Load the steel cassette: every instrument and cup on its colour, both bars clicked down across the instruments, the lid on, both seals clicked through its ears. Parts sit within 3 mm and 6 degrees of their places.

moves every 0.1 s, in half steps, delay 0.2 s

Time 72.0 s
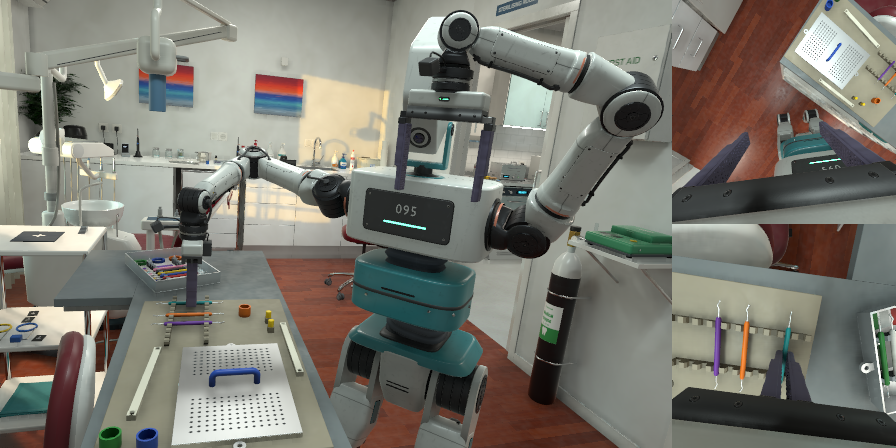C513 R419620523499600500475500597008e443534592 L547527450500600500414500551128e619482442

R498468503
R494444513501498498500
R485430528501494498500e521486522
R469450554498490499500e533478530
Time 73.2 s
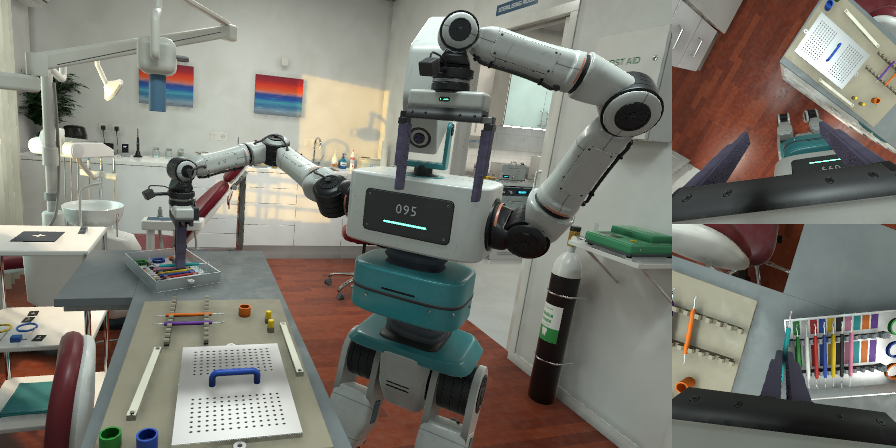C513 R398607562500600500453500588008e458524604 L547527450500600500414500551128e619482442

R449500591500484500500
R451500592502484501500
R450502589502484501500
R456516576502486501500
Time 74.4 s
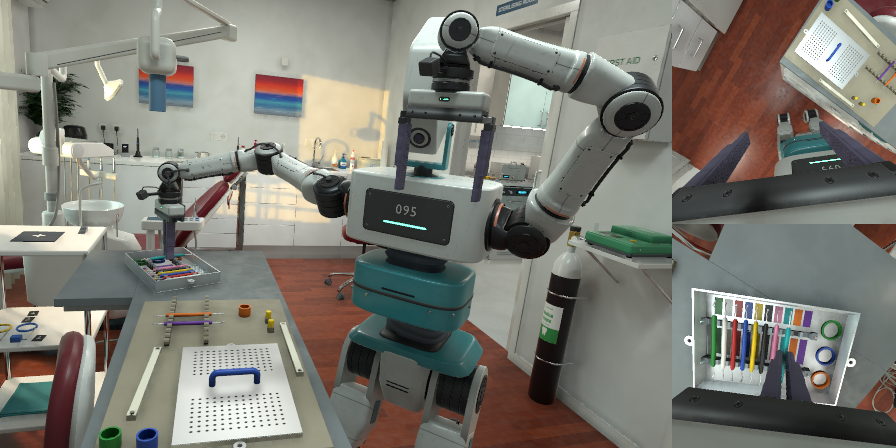C513 R381614594500600500438500578008e454531603 L547527450500600500414500551128e619482442

R501514498500498500500
R501528498
R500530500
R500526500
R500516500
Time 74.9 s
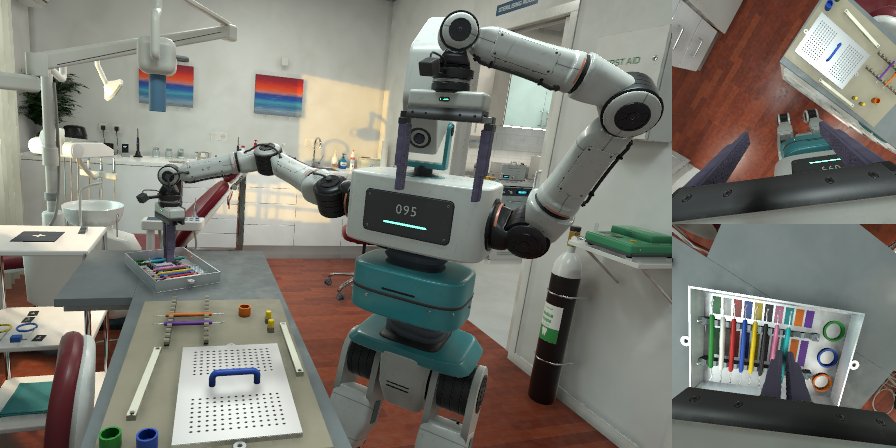C513 R381619593500600500437500578008e453532602 L547527450500600500414500551128e619482442

R500508500499500502510
R500504500499500502503
hold
hold
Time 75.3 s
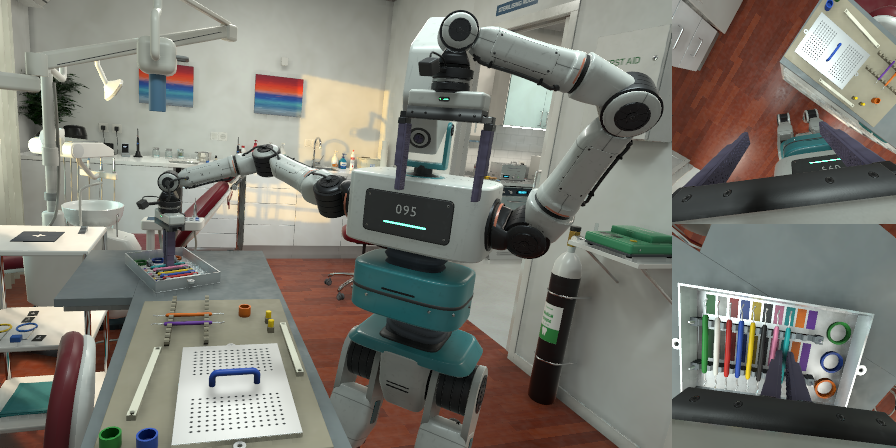C513 R381621593499600500437500578010e453532602 L547527450500600500414500551128e619482442

hold
hold
hold
hold
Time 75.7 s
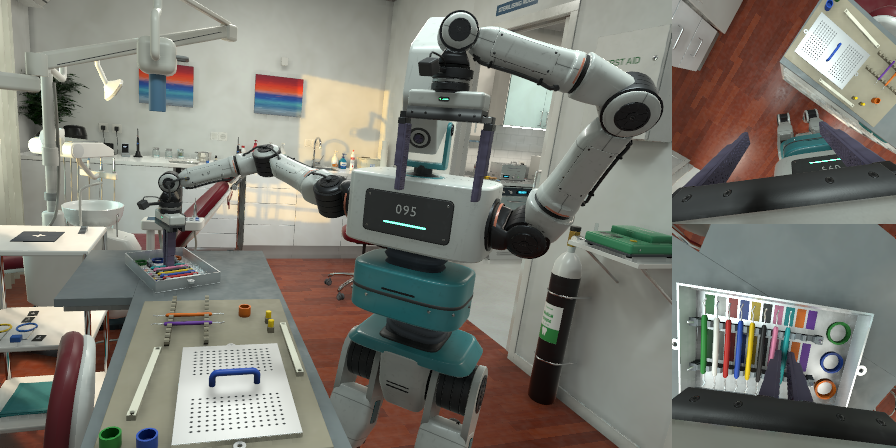C513 R381621593499600500437500578011e453533602 L547527450500600500414500551128e619482442

hold
R500482500
R501464498e506496506
R508442484500502500500e515486509
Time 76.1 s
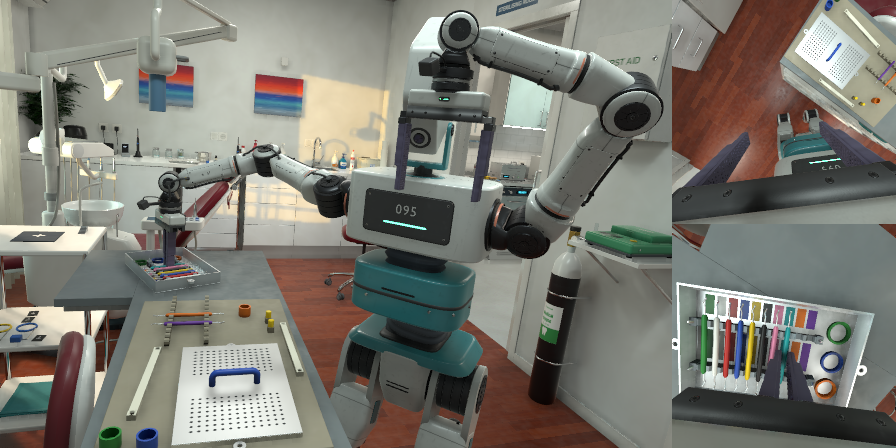C513 R381619593500600500437500578011e453532603 L547527450500600500414500551128e619482442

R516430465500506500500e517482510
R530450439501510498500
R542480413500512500504
R548498403500512500500
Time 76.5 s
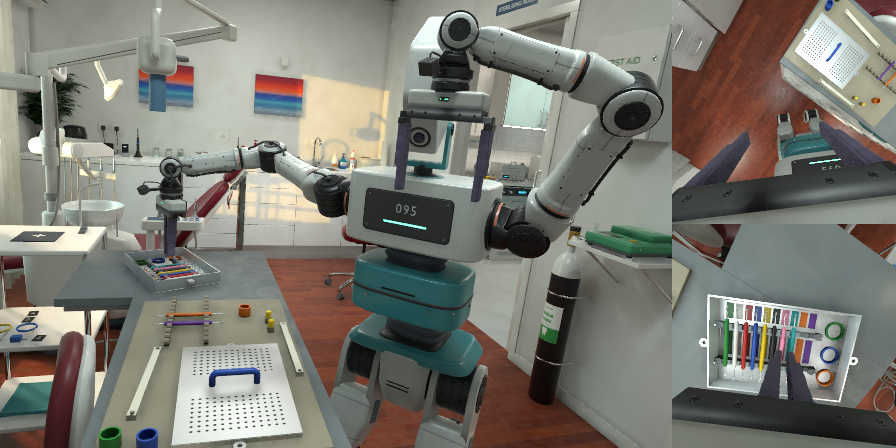C513 R386607583499600500441500581011e457529605 L547527450500600500414500551128e619482442

R549500401498514499500
R549500401498514499500
R549500401499514497500
R549500401499514497500e480512487
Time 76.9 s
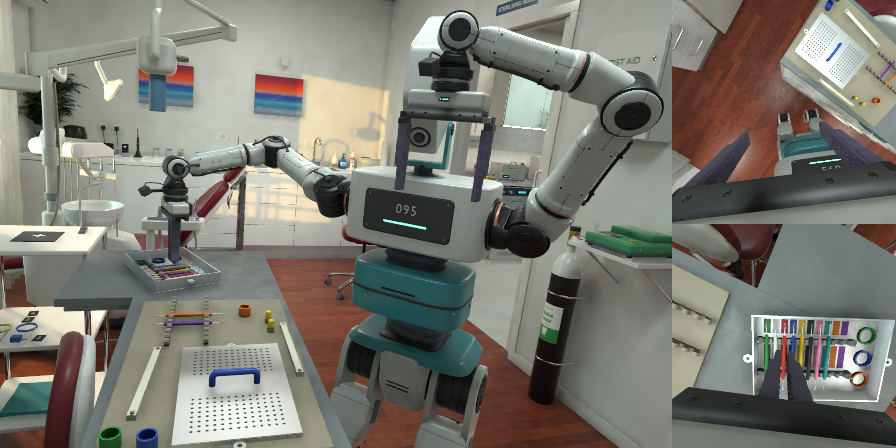C513 R397607562499600501450499587015e458525604 L547527450500600500414500551128e619482442

R549500401498514499500
R548500403498514499500
R549502404498514499500
R549500401498514499500
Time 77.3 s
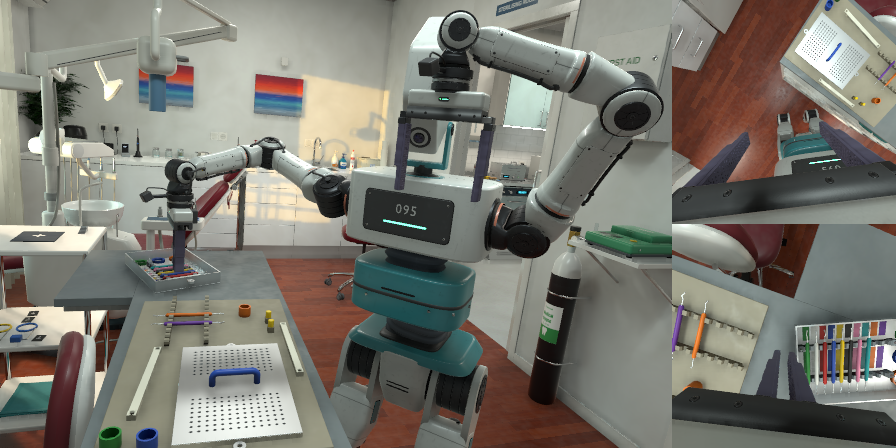C513 R407607541499600501459499591015e452528601 L547527450500600500414500551128e619482442

R549500401498514499500
R546500402498514499500
R547502404498514499500
R543512414498512499500
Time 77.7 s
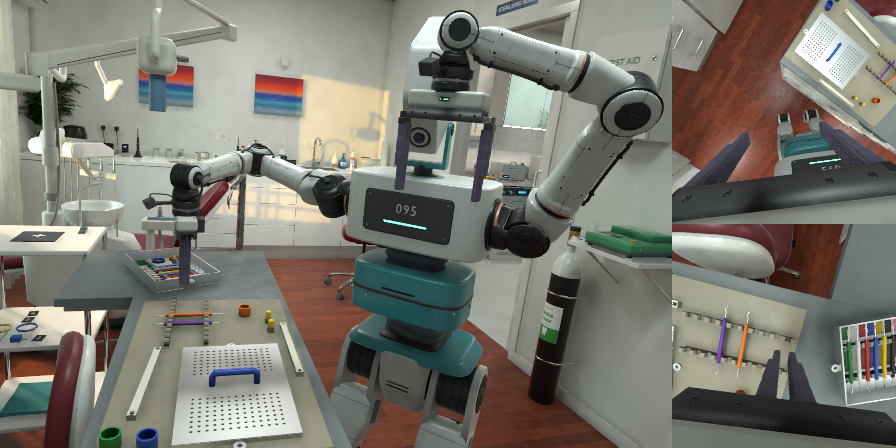C513 R416607522499600500468500595015e443535592 L547527450500600500414500551128e619482442

R535524428500510500500
R520530456500506500500
R508530484
R502520497
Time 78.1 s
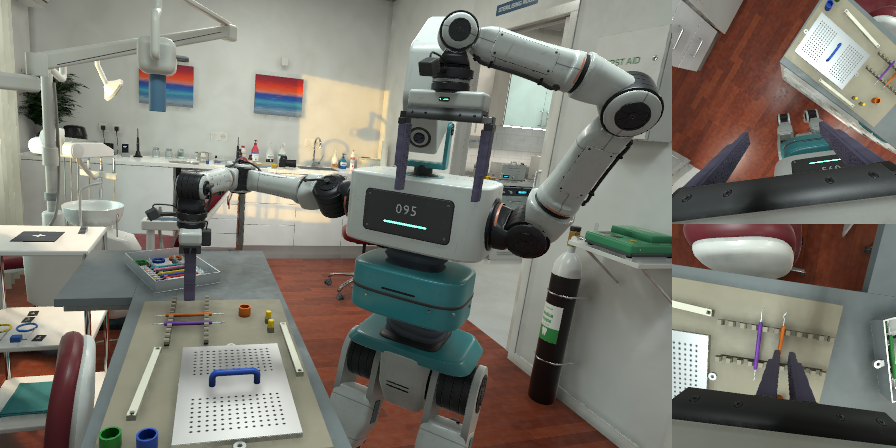C513 R424612506500600501475499597015e434546581 L547527450500600500414500551128e619482442

R502510501
R500504500
R500502500
hold
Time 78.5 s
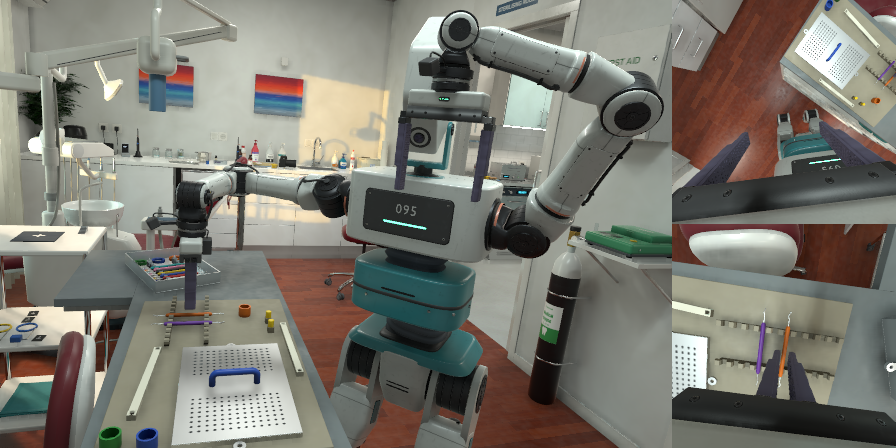C513 R424614506500600500475500597015e434547581 L547527450500600500414500551128e619482442

hold
R500512500
R499524502
R499526502
R499522502
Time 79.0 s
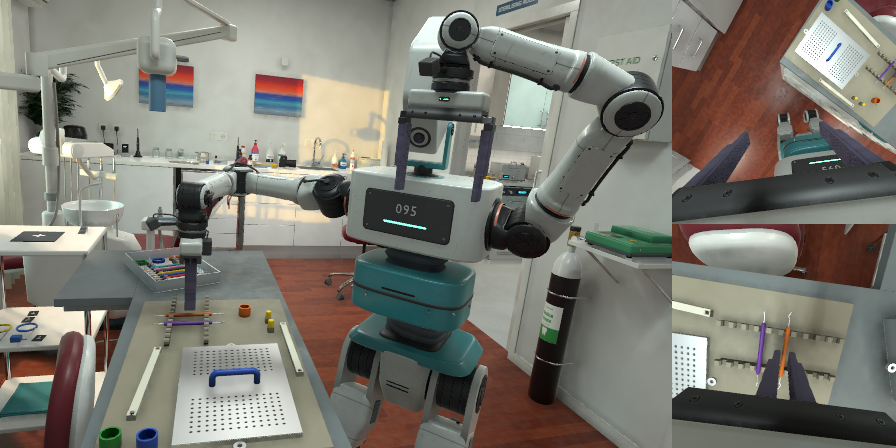C513 R424616506500600500475500597015e434547581 L547527450500600500414500551128e619482442

R500514500
R501508498
hold
hold
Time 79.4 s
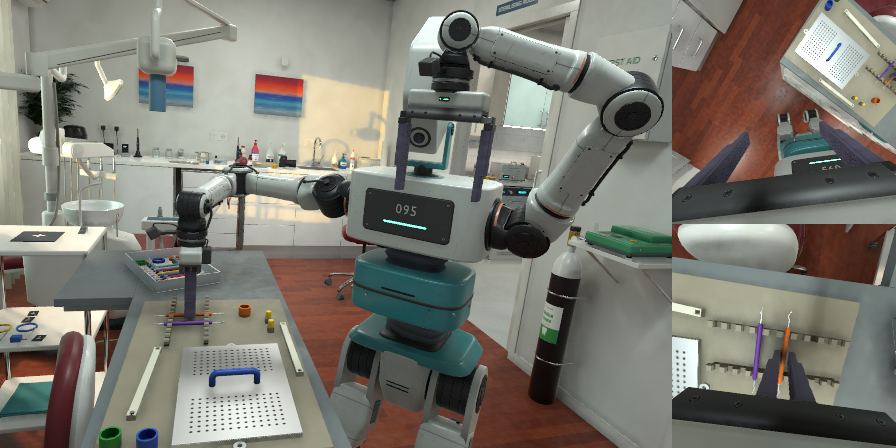C513 R424620506500600500475500597015e434547580 L547527450500600500414500551128e619482442

R500500500500502500486
hold
hold
hold
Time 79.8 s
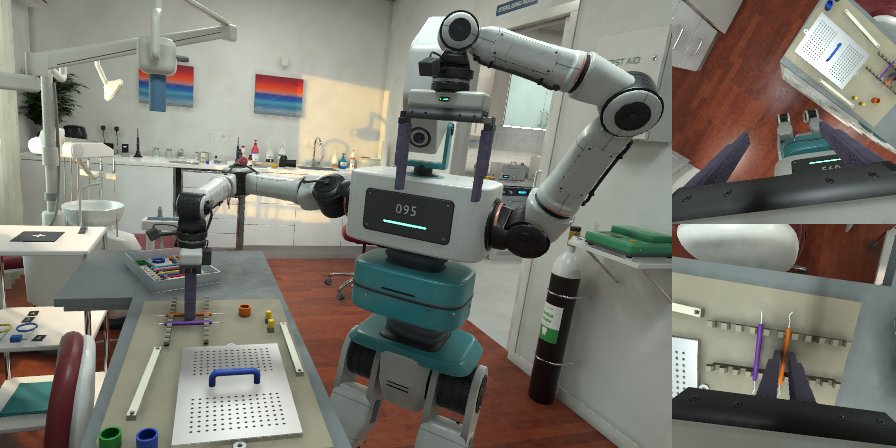C513 R424620506500600500476500597015e434547580 L547527450500600500414500551128e619482442

hold
hold
R499496502
R499482502
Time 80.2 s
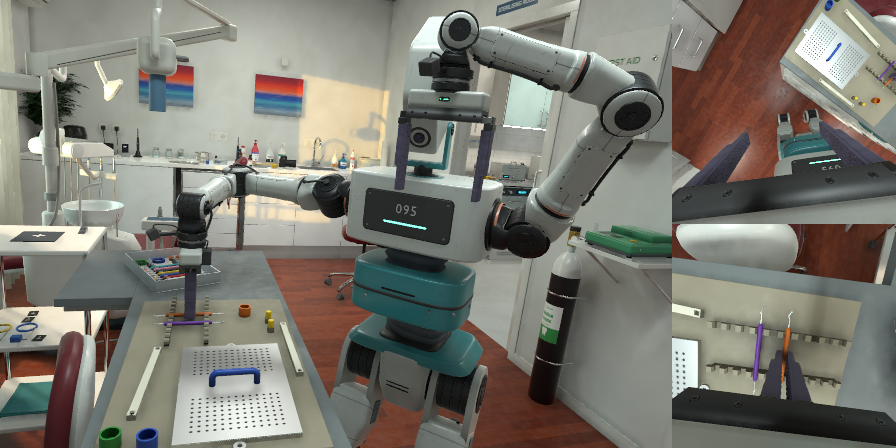C513 R424620506500600500476500597008e434547580 L547527450500600500414500551128e619482442

R498464503500498500500
R491442518
R479430539500494500500
R467452566500490500500
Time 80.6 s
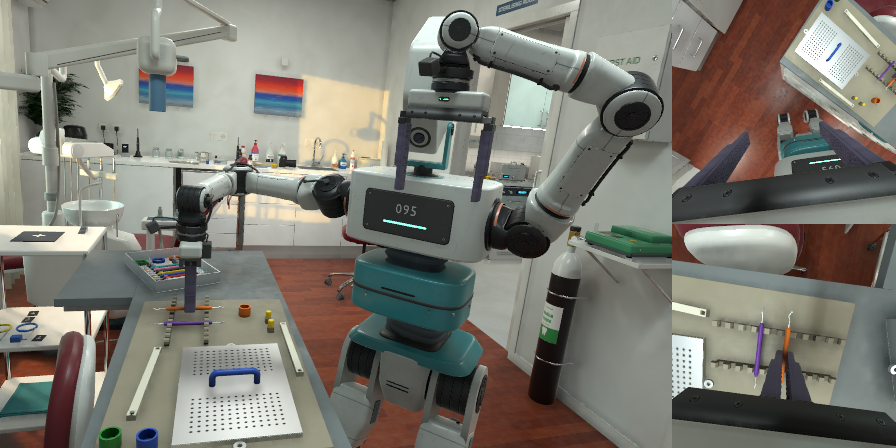C513 R423613508500600500475500597008e435545582 L547527450500600500414500551128e619482442

R455482590501488498500e546442559
R450498601501488498500e552448557
R448500600500488500500e551456550
R450500601502486501500
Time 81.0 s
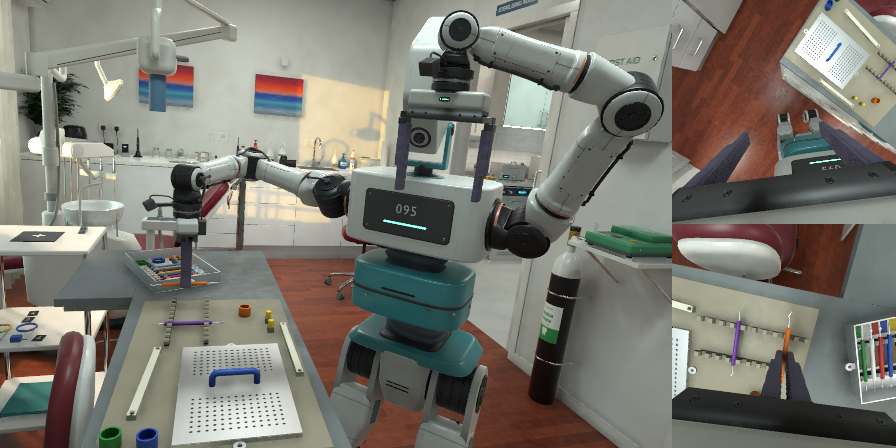C513 R414607526500600500467500594008e445533594 L547527450500600500414500551128e619482442

R450500601502486501500
R448500600502486501500
R448500600500486500500
R449500602502486501500
